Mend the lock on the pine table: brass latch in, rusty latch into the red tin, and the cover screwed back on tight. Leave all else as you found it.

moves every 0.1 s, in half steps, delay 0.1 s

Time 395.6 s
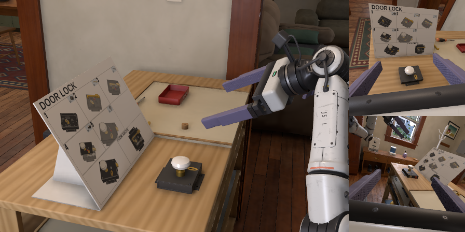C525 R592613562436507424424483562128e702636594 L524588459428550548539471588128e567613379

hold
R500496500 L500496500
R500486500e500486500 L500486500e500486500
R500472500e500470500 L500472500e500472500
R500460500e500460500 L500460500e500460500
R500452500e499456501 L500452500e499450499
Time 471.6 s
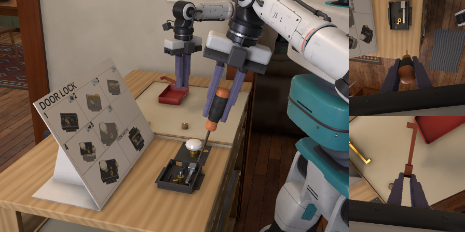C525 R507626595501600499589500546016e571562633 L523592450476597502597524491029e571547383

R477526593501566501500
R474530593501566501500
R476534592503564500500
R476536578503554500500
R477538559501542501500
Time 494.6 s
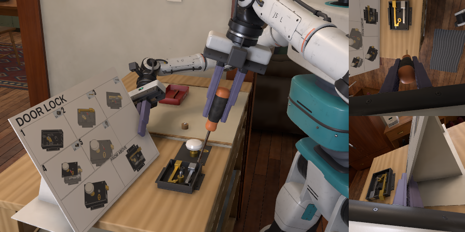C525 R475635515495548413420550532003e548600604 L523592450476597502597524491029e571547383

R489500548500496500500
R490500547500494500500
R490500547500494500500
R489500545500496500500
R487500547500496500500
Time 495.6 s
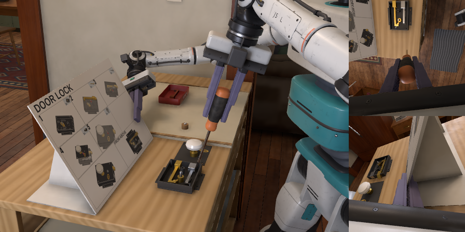C525 R470635538505548413417550523003e541594601 L523592450476597502597524491029e571547383

R497500511500498500500
hold
hold
hold
R500500500500502500533
hold
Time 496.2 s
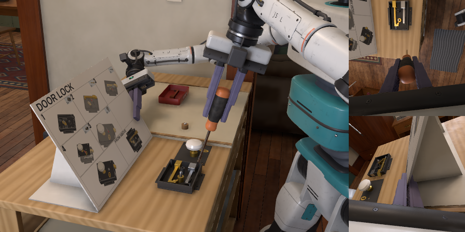C525 R470635540506548413416550522003e541594601 L523592450476597502597524491029e571547383

hold
hold
hold
hold
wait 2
R500496508
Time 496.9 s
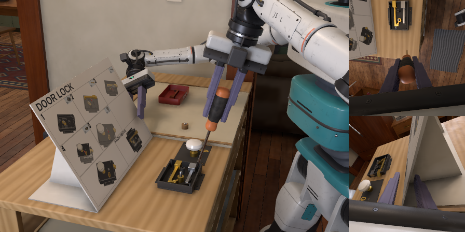C525 R470635540505548413417550523036e541594601 L523592450476597502597524491029e571547383

R500492517
R497484528
R497478540
R497472548
R498470552
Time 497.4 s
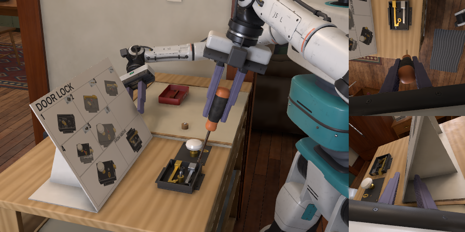C525 R469631547505548413417550523036e541590603 L523592450476597502597524491029e571547383

R504470552
R514474548
R534480534501500501500
R557490517503500506500
R572502493504500510500
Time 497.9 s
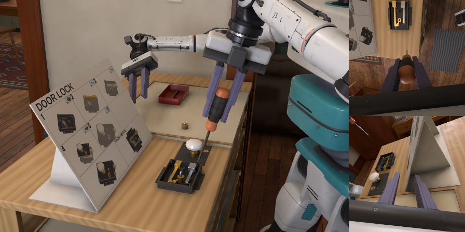C525 R474625559504549413416549524036e549588614 L523592450476597502597524491029e571547383

R581510473503498514538
R585518455504498518500
R589524439506500523500
R592528428507500527500
R591532424508500531500
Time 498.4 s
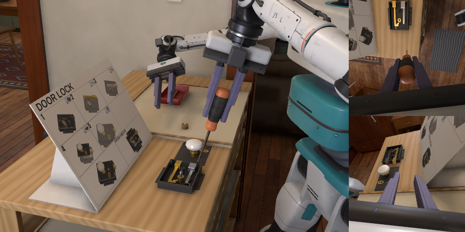C525 R498629548495554416409532526046e573578631 L523592450476597502597524491029e571547383

R585534424510498533500
R574534429510498533500
R555528442507500527500
R534518460504500518500
R518508479501500510500
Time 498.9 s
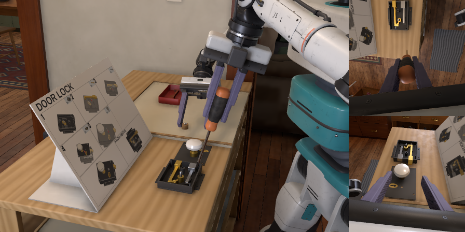C525 R518638530480558421404503527074e577568634 L523592450476597502597524491029e571547383

R507502490
hold
hold
hold
R499504496
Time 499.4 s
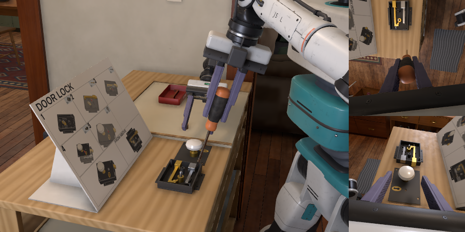C525 R519638528478558421404500527074e577569634 L523592450476597502597524491029e571547383

R497508492
R496516482501500501500
R493522473
R490526467500498500500
R489528466
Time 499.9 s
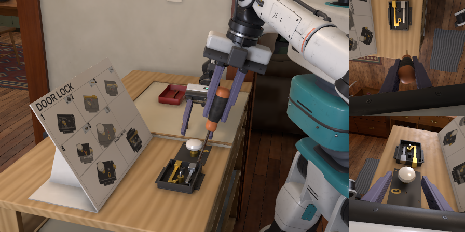C525 R518642523478558421404500527074e576581631 L523592450476597502597524491029e571547383

R490528467
R493524470
R496516479
R497510489
hold
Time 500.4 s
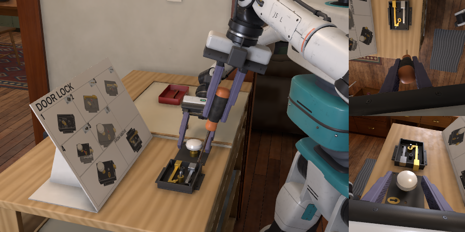C525 R516648515479558421403500526074e574592626 L523592450476597502597524491029e571547383

hold
R500500500
R500500500500500500460
R500500500500500500460
R500500500500500500460
R500500500500500500460
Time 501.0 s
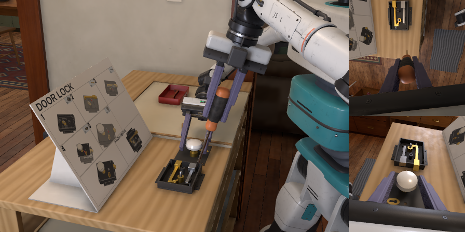C525 R516649515479558421403500526051e574592626 L523592450476597502597524491029e571547383

R500500500500500500490
R500500500500500500490
R500500500500500500490
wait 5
R500494500
R500488500
R500470500
R500456500
R499448501
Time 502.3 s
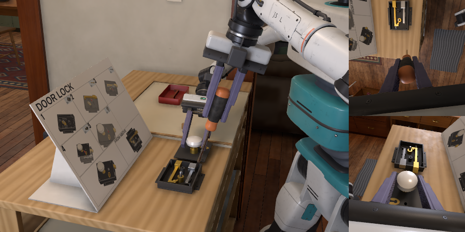C525 R516644515479558421403500526051e574589628 L523592450476597502597524491029e571547383

R499448501
R500460500
R499476499
hold
R500496500
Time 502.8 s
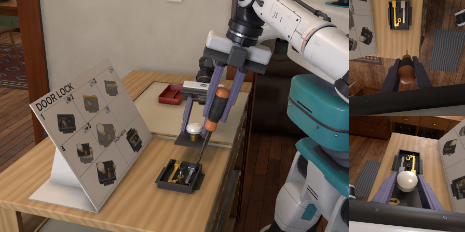C525 R515635515479558421403500526051e573585629 L523592450476597502597524491029e571547383

hold
hold
R497498492
R493498482
R490498465
R486498449
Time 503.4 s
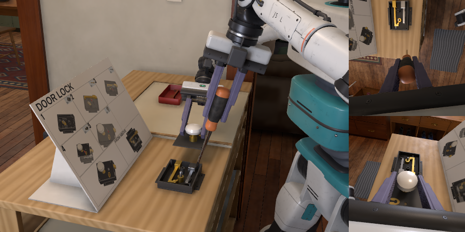C525 R514635511479558421403500526051e570590626 L523592450476597502597524491029e571547383

R482498436
R480498429
R479498425
R480498426
R482500433
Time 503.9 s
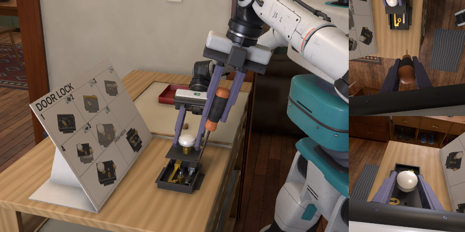C525 R509635491479558421403500526051e560606609 L523592450476597502597524491029e571547383

R485502442
R487506453
R490512467
R494512480
R499512490
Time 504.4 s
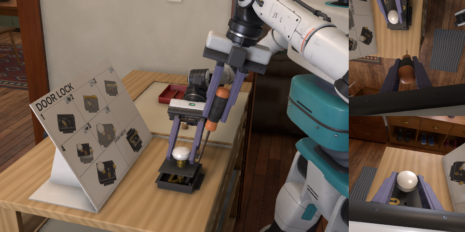C525 R505638479479558421403500526051e555612598 L523592450476597502597524491029e571547383

R500510497
R500504500
hold
hold
R500500500
R501504499
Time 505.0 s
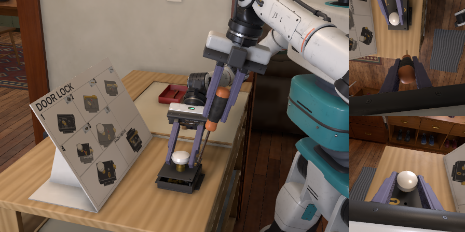C525 R505640479479558421403500526051e555613597 L523592450476597502597524491029e571547383

R503508500
R501508501
R499508501
R500506500
R500506500
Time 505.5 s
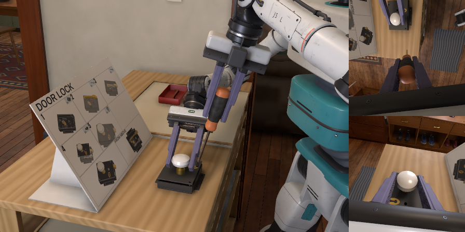C525 R505642479479558421403500526051e556614597 L523592450476597502597524491029e571547383

R500504500
R501502501
R501500501
hold
hold
R500500500500500500521
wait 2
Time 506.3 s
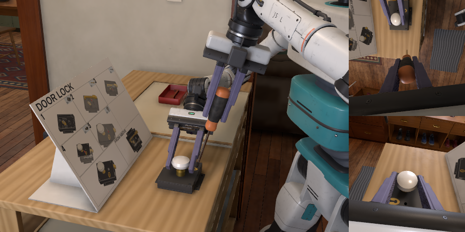C525 R505643479478558421403500526051e556614597 L523592450476597502597524491029e571547383

hold
hold
hold
hold
hold
R503496508
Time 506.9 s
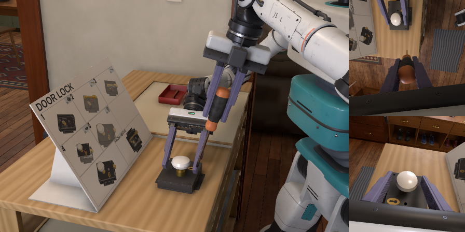C525 R505643479478558421403500526072e556614597 L523592450476597502597524491029e571547383

R506486517
R510474533
R513468550
R513470569497496500500
R511474585496494501500
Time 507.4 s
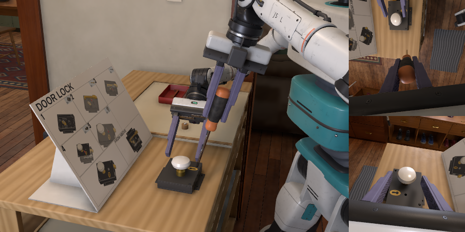C525 R508637490479557421403500525072e560607608 L523592450476597502597524491029e571547383

R508488599494494500500
R505502610494490500460
R503510619493490501460
R503512622492490500460
R503514622492490500462
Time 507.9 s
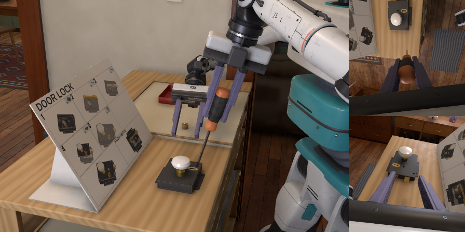C525 R510637521485552416402501518036e574587628 L523592450476597502597524491029e571547383

R503514622493488501500
R503512622492488503500
R504512623490490501500
R504514623492490500500
R505514622492488500500
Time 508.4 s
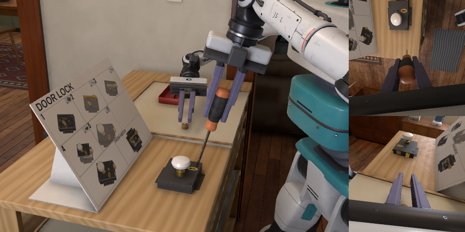C525 R510639555493545411400500508019e581579633 L523592450476597502597524491029e571547383

R505512610494490500500
R505512593494492500500
R506510568496494499500
R504510541497494497500
R503506520
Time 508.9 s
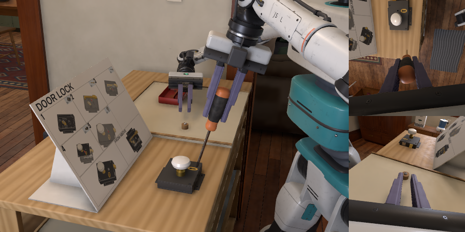C525 R511641578499540409400500501019e580584631 L523592450476597502597524491029e571547383

hold
hold
hold
R500502494
R500504489
R500506477
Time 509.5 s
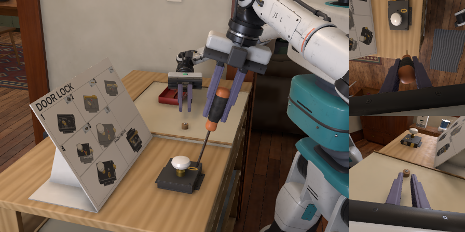C525 R511642578500540409400500500019e579585631 L523592450476597502597524491029e571547383

R500506469
R501508462
R500510458501502501500
R499510459
R500508466
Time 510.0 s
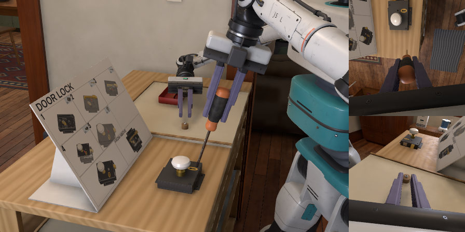C525 R511644568499541409400500501019e580587630 L523592450476597502597524491029e571547383

R499508473
R499508482
R501508490
R501506496
R500502497
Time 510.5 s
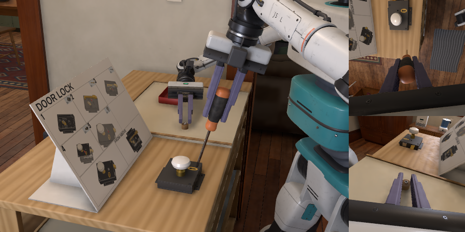C525 R511647562499541409400500501019e580589629 L523592450476597502597524491029e571547383

hold
hold
R500500500500500500481
hold
hold
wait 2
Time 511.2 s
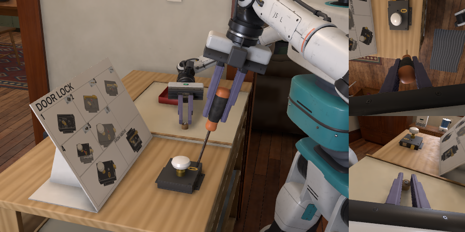C525 R511647562499541409400500501009e580589629 L523592450476597502597524491029e571547383

hold
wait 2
R500494500
R500486500
R500482500
R500482500
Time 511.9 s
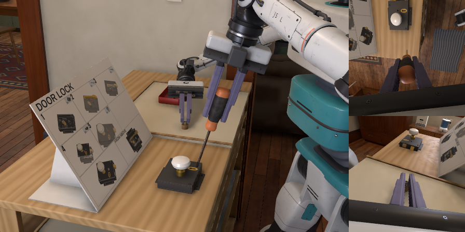C525 R511644562499541409400500501009e580587630 L523592450476597502597524491029e571547383

hold
hold
hold
R500494497
R500488489500502500500
R501484465500506500500
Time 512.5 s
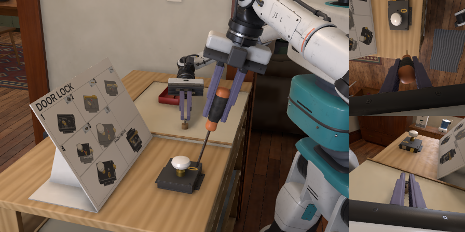C525 R511642561499541409400500501009e581585631 L523592450476597502597524491029e571547383

R502486439500508500500
R502490411500512500500
R502496388500516500500
R504500377500518500500
R504500374499520501500
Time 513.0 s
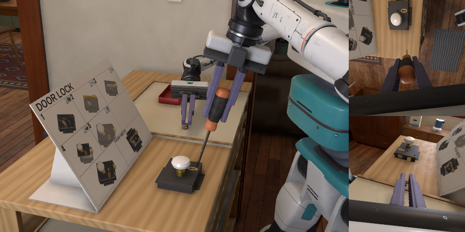C525 R512640538489542410401500512009e581586631 L523592450476597502597524491029e571547383

R503500384499518501500
R502500400497516500500
R500498426499510499500
R502498453500506500500
R501500479
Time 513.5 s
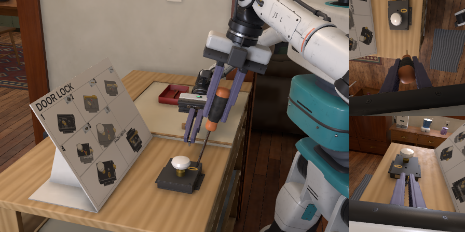C525 R512639512477540411403500525009e575593626 L523592450476597502597524491029e571547383

hold
hold
hold
R497502494
R496502487
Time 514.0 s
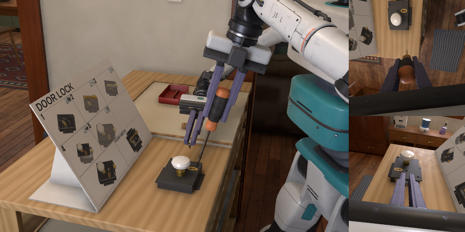C525 R512640510476540412403500526009e575594626 L523592450476597502597524491029e571547383

R494504477
R492504466500502500500
R489504458
R487504453
R486506455
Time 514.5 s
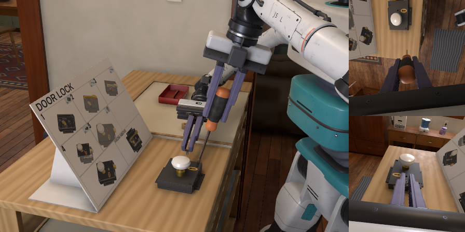C525 R510641500476540412404500526009e568599620 L523592450476597502597524491029e571547383

R486508458
R490506465
R493506473
R496504484
R497504494
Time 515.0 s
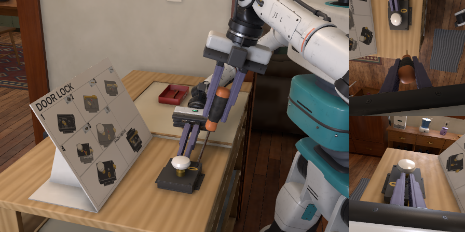C525 R507643491476541412404500527009e564605613 L523592450476597502597524491029e571547383

hold
hold
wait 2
R501500499500502500500
R501502499
R500506500
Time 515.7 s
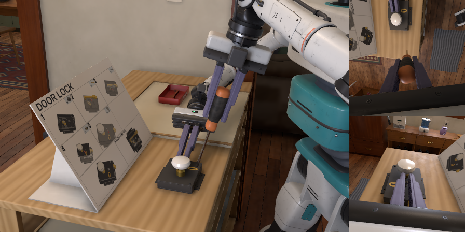C525 R508643491475541412404500527009e564605613 L523592450476597502597524491029e571547383

R500508500
R500508500
R500506500
R500506500
R500506500
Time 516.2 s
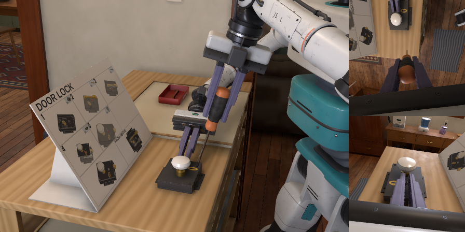C525 R508645491475541412404500527009e565606612 L523592450476597502597524491029e571547383

hold
hold
hold
R500500500500500500515
hold
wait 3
